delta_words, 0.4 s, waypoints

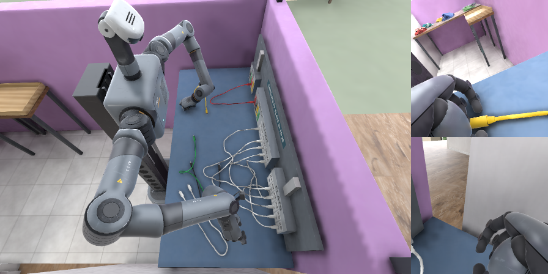R 109 841 87, 40 91 11, 10 8 -99, 6, tips 17 31 108, 25 62 109, 6 44 75, -13 40 66. L -159 986 869, -3 98 22, 99 0 12, 15, tips 18 -25 107, 26 -68 109, 6 -44 75, -13 -40 67. Base. Camera 984, -3 85 53, 100 4 0

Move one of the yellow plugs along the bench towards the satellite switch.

R right 0 tipaway 0 close 1t500500500i500500500m500499499r500500500 L down 1 tipaway 0 close 6t500496500i500506500m500500500r500500500 B500500500
